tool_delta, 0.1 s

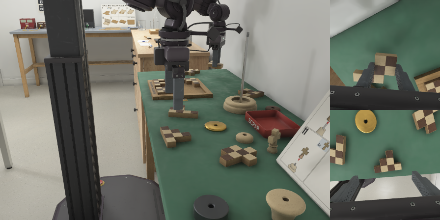R 20 213 630, 0 100 0, 14 0 -99, 110. L 226 258 1216, 1 100 0, -38 1 -92, 42. Base. Camera 325, 0 37 93, 100 0 0

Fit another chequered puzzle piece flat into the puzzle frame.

R500500500 L493531493499499543488 B500500500
